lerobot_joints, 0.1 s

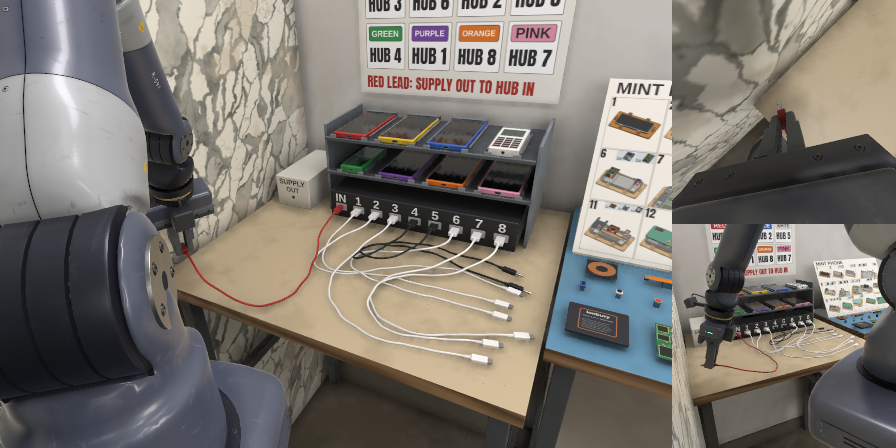R joints -15 43 105 23 18 -43, 481 141 71, 24 18 -95, 61 -79 0, 10. Torso joints 520. Base. Camera -161 -204 471, 87 10 -49, 7 -100 -7
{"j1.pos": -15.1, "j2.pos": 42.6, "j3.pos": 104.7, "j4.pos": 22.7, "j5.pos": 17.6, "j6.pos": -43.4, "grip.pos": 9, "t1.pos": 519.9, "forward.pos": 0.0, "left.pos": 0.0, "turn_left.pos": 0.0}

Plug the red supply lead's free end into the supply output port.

{"j1.pos": -13.7, "j2.pos": 42.8, "j3.pos": 100.9, "j4.pos": 13.4, "j5.pos": 19.7, "j6.pos": -27.1, "grip.pos": 0, "t1.pos": 519.9, "forward.pos": 0.0, "left.pos": 0.0, "turn_left.pos": 0.0}
